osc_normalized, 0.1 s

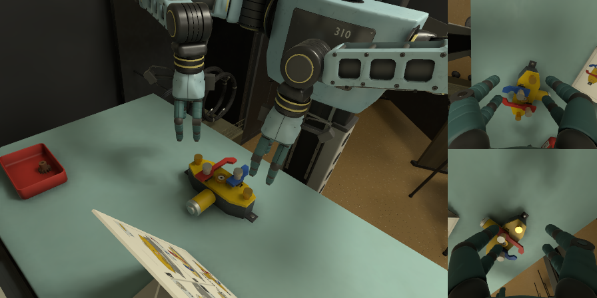R 406 -145 159, -2 4 -100, -75 -66 -1, 71, tips 19 -44 131, 19 44 131, -19 42 131, -19 -42 131. L 367 52 148, 2 -6 -100, 97 24 0, 71, tips 19 44 131, 19 -43 131, -19 -42 131, -19 42 131. Base. Camera 796 229 524, -65 -45 -62, -64 76 12

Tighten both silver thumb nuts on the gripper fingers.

[-0.047, -0.109, 0.079, -0.010, -0.009, 0.021, -0.27, 0.000, 0.000, 0.000, 0.000, 0.000, 0.000, 0.000, 0.000, 0.000, 0.000, 0.000, 0.000, 0.007, 0.095, 0.068, 0.013, -0.004, -0.270, -0.28, 0.000, 0.000, 0.000, 0.000, 0.006, 0.001, 0.000, 0.000, 0.000, 0.000, 0.000, 0.000, 0.000, 0.000, 0.000]
